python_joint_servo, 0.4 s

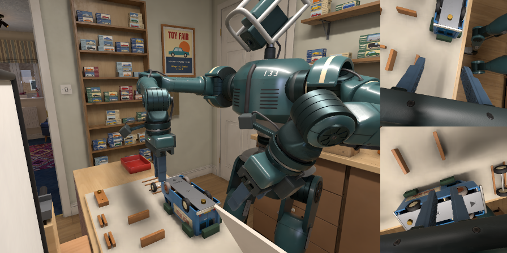R joints 95 20 -100 88 -85 82 81, 482 -52 134, 0 0 -100, -24 -97 0, 22. L joints 65 60 -61 100 -71 81 -61, 447 212 166, -6 -56 -82, -99 13 -1, 60. Torso joints 445. Base. Camera 773 432 390, -63 -75 -21, -76 64 -2
right.servo_j([1.666, 0.351, -1.753, 1.537, -1.478, 1.424, 1.416])
right.gripper.move(0.022)
left.servo_j([1.129, 1.044, -1.065, 1.743, -1.242, 1.417, -1.071])
left.gripper.move(0.060)
torso.move(0.445)
base.move(0.000, 0.000, 0.000)

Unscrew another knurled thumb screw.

right.servo_j([1.671, 0.121, -1.763, 1.503, -1.467, 1.396, 2.385])
left.servo_j([1.129, 1.044, -1.065, 1.744, -1.242, 1.416, -1.071])
